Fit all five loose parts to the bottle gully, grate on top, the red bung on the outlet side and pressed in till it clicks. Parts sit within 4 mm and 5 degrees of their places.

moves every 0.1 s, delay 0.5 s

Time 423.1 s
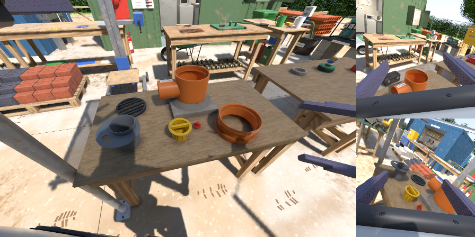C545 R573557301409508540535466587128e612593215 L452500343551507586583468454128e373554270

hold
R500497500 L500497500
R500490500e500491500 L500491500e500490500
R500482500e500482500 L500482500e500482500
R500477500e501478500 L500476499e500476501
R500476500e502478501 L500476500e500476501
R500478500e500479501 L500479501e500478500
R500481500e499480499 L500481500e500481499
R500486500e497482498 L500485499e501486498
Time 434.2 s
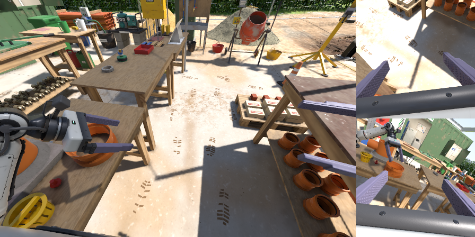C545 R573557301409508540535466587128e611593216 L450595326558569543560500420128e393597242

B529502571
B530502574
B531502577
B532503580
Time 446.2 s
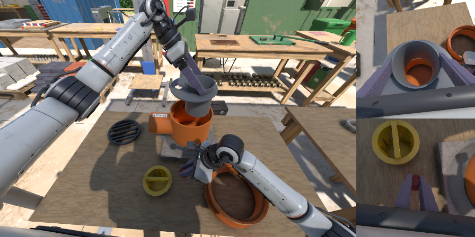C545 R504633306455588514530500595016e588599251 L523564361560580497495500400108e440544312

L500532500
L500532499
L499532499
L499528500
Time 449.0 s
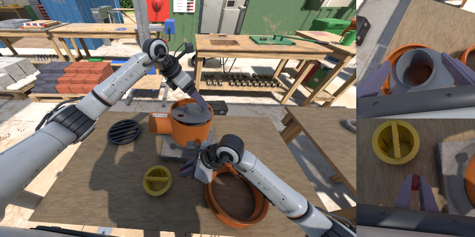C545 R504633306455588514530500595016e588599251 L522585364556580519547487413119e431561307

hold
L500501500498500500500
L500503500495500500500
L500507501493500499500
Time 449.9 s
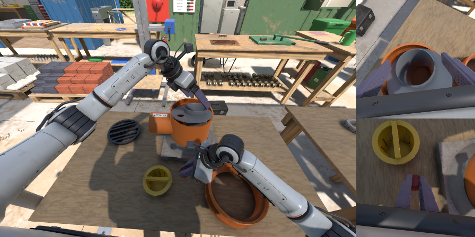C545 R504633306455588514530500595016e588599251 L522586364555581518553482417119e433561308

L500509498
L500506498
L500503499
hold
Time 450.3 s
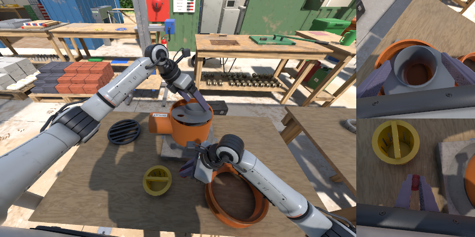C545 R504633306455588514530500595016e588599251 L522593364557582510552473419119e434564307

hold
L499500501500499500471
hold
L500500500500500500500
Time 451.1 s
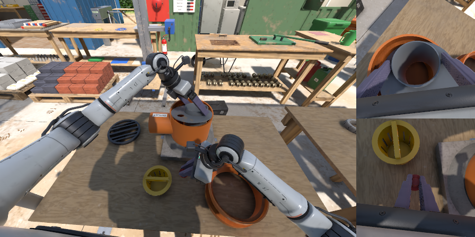C545 R504633306455588514530500595016e588599251 L522596364557582511553473420113e433565306

L500494500502504499500
L501490500503506499500
L501488500503507499500
L501491499502505499500
L500495499
hold
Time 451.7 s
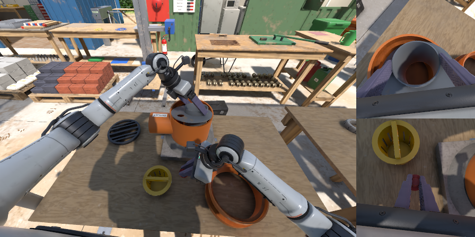C545 R504633306455588514530500595016e588599251 L522596363557581511553474419108e432565306

hold
hold
L500498499502503499500
L500497499504507499500e501504498
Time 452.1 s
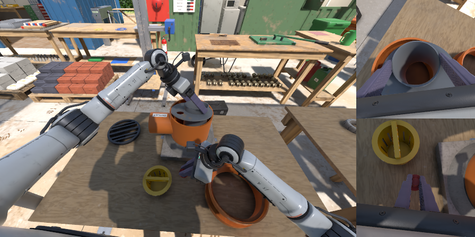C545 R504633306455588514530500595016e588599251 L522593363559580509545476414108e433564307

L500497498506511498500
L501497497507515497500
L500496498508516497500
L500496498509516497500
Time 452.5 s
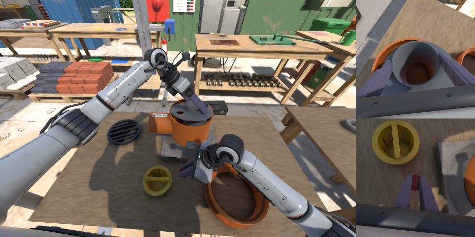C545 R504633306455588514530500595016e588599251 L522592363560580509542478412108e432564307

L501497497509516497500
L501497497508515497500
L500497498507512498500
L500497499505509499500
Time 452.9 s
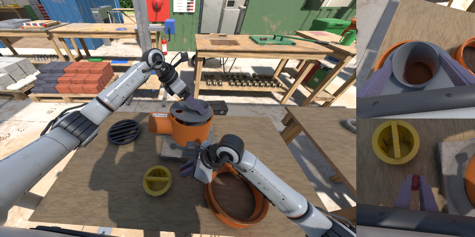C545 R504633306455588514530500595016e588599251 L522591362564577504523486404108e432565306

L500500499
L500502499501501500500
L500504500
L499503500
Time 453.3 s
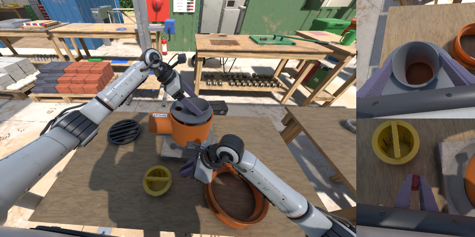C545 R504633306455588514530500595016e588599251 L523591361568574499501498400108e432565306

hold
L500500500
L500499500
hold
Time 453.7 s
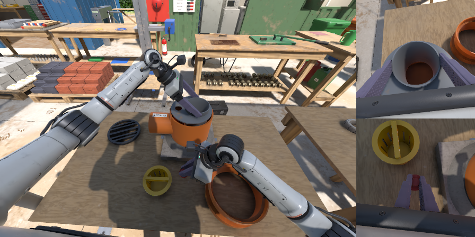C545 R504633306455588514530500595016e588599251 L523592361568574498497501400108e433565306

hold
hold
L500499500
L501501500500500499500
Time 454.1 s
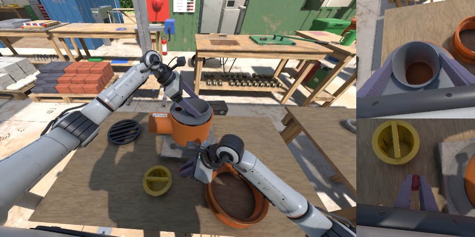C545 R504633306455588514530500595016e588599251 L523592361568574498497501400108e433565306

L501502499
L500503499
L500503500
L500504500
L500504500
L499504500
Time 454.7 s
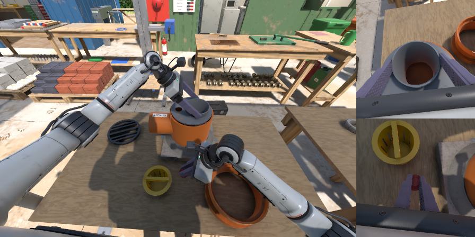C545 R504633306455588514530500595016e588599251 L523593361568573498497500400108e433566306

L500503500
L500503500
L500503499
L499504499
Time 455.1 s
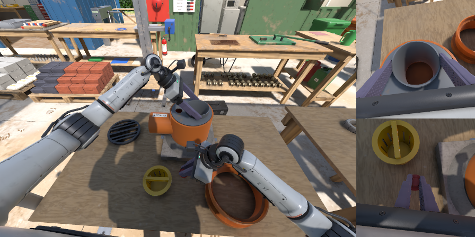C545 R504633306455588514530500595016e588599251 L523596361568573498497501400108e433567305

L499504500
L500504500
L500503500
L500503500
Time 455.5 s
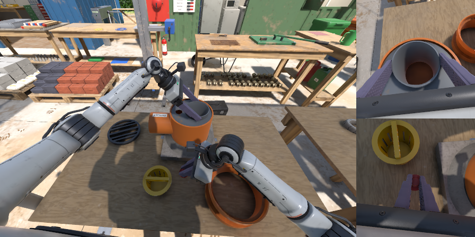C545 R504633306455588514530500595016e588599251 L523598361568573498497500400108e433568305

L500503500
hold
hold
L500499500500500500500
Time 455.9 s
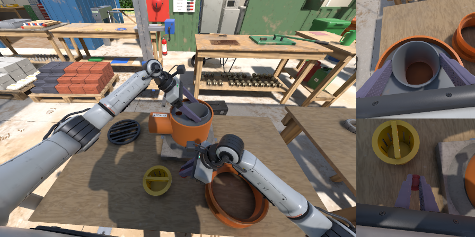C545 R504633306455588514530500595016e588599251 L523599361568573498497500400108e433568305

hold
hold
hold
L500500500500500500510
L500500500500500500509
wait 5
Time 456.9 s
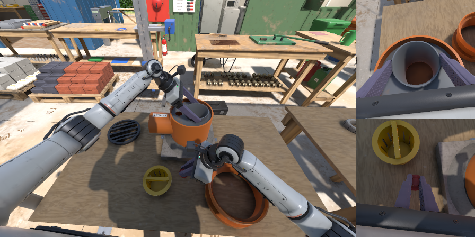C545 R504633306455588514530500595016e588599251 L523600361568573498497500400108e433568305

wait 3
L500499500
L500497500
L499491498
L498481496
L494476491
L487479482
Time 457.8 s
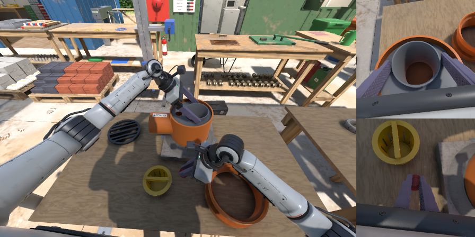C545 R504633306455588514530500595016e588599251 L523599361568573498497500400117e433568305

L480485471500500501460
L474492462500501501460
R500497500 L471499456500501500460
R500491501500501500500 L470504454
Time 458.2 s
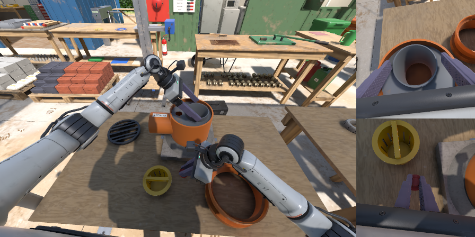C545 R504633306455588514530500595016e588599251 L522592359568573498497500400117e430566305

R500481504500502500500 L470507454499501501460e463513474
R499467507500503500500 L470510455499501502460e464511472
R499457512500503500500 L470513456499501501460
R498452517500503499500 L470517456499501501460
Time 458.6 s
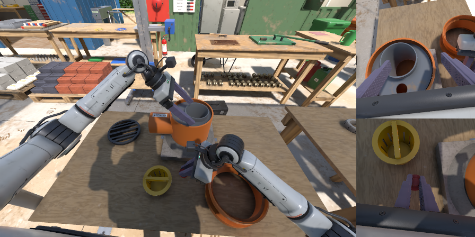C545 R504632306455588514530500595016e588599251 L509588341567574499497502400100e415571299

R498451523500504499500 L472521457499501501469
R497453528500505500500e494468537 L473525460
R497456531500505500500e501459537 L475530464499501501500
R497458535500504500500e497460533 L480536469
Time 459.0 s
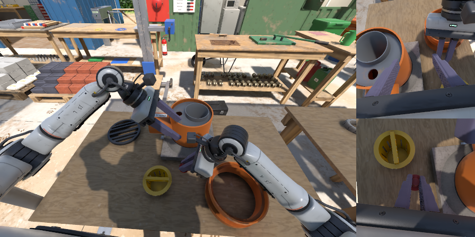C545 R504617311456588516534500594016e586595259 L496593322566575499497501400056e397575287

R497461538500504501500 L485540476
R497465541500504501500 L489540485
R497469545501505500500 L494534492500500501500
R496476548501505500500 L498522497
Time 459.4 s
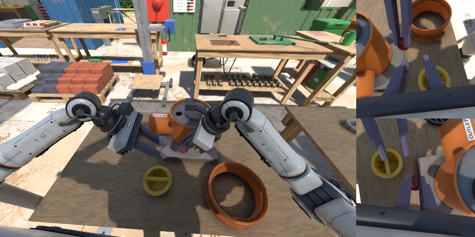C545 R503596323458589519541500591016e583582275 L485605305565576498496501400036e381574269

R496488549501505500500 L499512499
R496505546502504500500
R497520539502504500500 L500501500
R499531528501504500500
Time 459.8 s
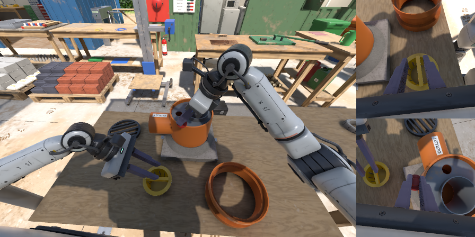C545 R501581342459589521546501589016e577566286 L481621299565576498496501400036e375573257

R500533516501503500500e493514497
R500526507
R500515502501501500500
hold
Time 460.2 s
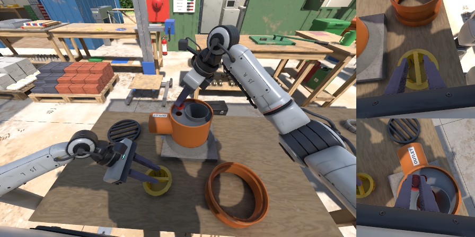C545 R500583359460589523551501586016e569558291 L481623299565576498496501400036e376574257

hold
hold
hold
R500501500
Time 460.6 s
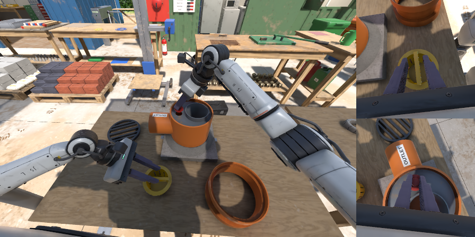C545 R499594363460588525554500584016e567562290 L481623299565576498496501400036e376574257

R499502500
R499504500
R499505500
R500505500
R500505500
R500505500
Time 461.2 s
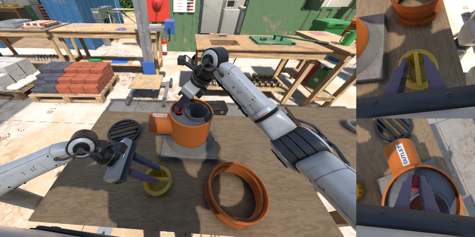C545 R499595363460588525554500584016e567562290 L481623299565576498496501400036e375574257

R500505500
R501505500
R501505500
R500505500
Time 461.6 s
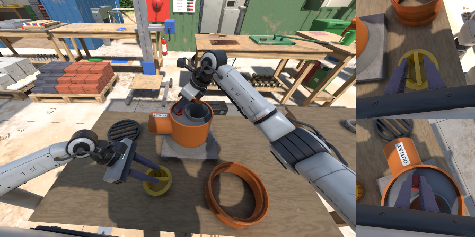C545 R499597363460588525554500584016e567563289 L481623299565576498496501400036e376574257

R500505500
R500507500
R500509500
R500512500
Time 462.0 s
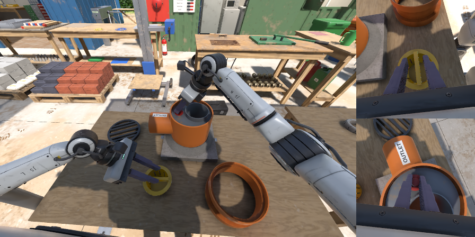C545 R499599363460588525554500584016e568565289 L481623299564576498496501400036e375574257

R500514500499500499500
R500516500
R500518500
R500520500
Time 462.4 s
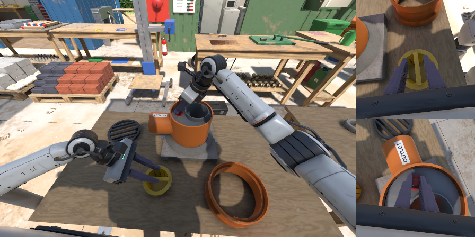C545 R499599364460588526554500584016e568565289 L481623299564576498496501400036e375574257

R500523500
R500525500
R500526500
R500528500
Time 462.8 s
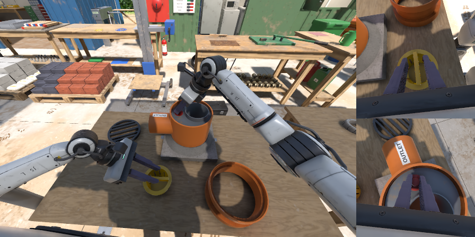C545 R499599364460588527554499584016e568565290 L481623299564576498496501400036e375574258

R500502502499500500500
R500503501499500499500
R499503501499500499500
hold
hold
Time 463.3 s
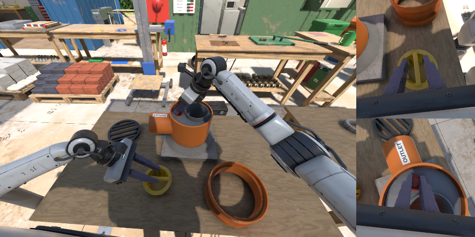C545 R499599364459587526553499585016e568565290 L481623299564576498496501400036e375574258

hold
R500500501500500500500
L500501500
hold
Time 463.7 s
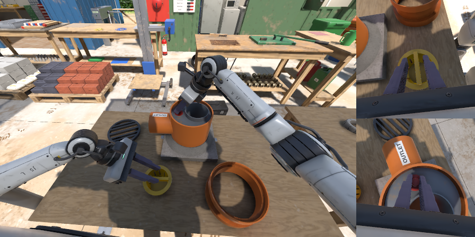C545 R499599364459588526554500584016e568565289 L481623299565576498496501400036e375574257

hold
R500500500
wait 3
R500500500500500500510 L500501500
L500507500
L500514500499499500500
L501521501
L501525501500499500500
L500521500
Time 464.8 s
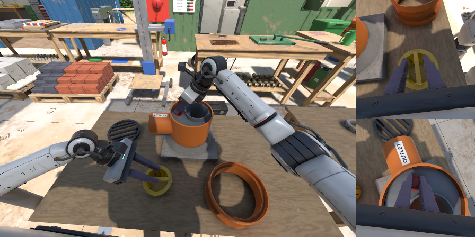C545 R499599364459588526554500584016e568565289 L481623299565576498496501400036e376574257

L499513500500499501472
R500498500499500499500 L499506500
R501494499499500498500 L500502500500500500500
R502485498
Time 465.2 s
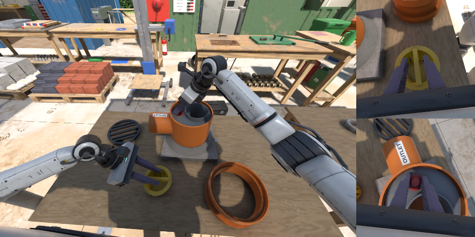C545 R499599364459588526554500584026e568565289 L481633299565576498497500400036e377577255

R503477497
R510473493500500501500
R517474487
R527481479501500501500
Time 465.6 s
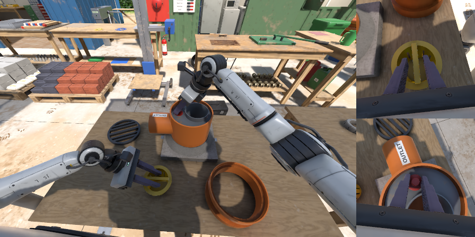C545 R499597363461589525553500584026e568564289 L481635299564577498498500400019e378578255

R535490473501500502500 L500499500500500500490
R539500469500500502500e539521479 L500494500
R541507468500500502500e538523474 L500488500
R541512468500500502500e539523468 L500480500
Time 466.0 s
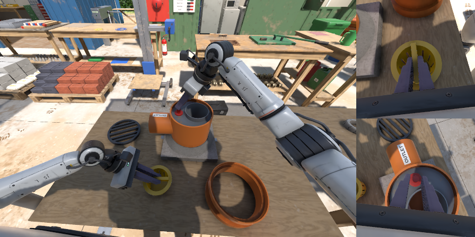C545 R503587360460588525554500584026e572560290 L481635299564577498498500400011e378578255

R541515468501499502500e539520464 L500473500
R541517468501499502500e538518460 L500477500
R541519468500500502500e536516457 L500485500
R540521469500500502500 L500492500
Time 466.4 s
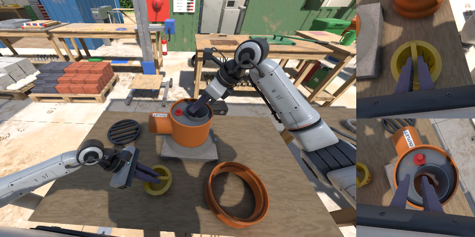C545 R522586345457586528554500584026e589569281 L481631299564577498498500400011e377577255

R539523470500499502500
R538524470501499502500
R537525471501500502500
R534528473500500502500
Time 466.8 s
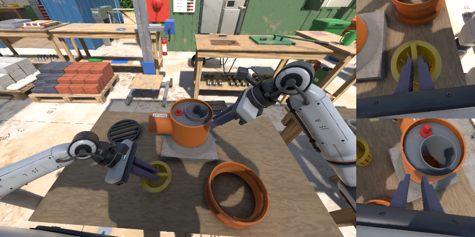C545 R540593331455584530554500584026e606577263 L481623299564577499498500400011e376574257

R530530476500500501500
R524529482501500501500e508496462
R516525488
R509518493
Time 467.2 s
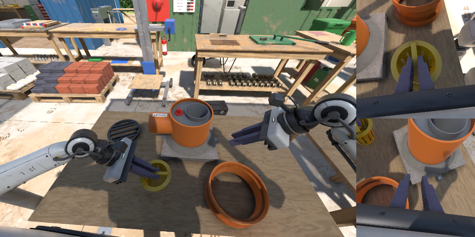C545 R555603320452582531554500584026e620578239 L481622299564577498498500400011e375573257

R504511497
R501505499
hold
hold
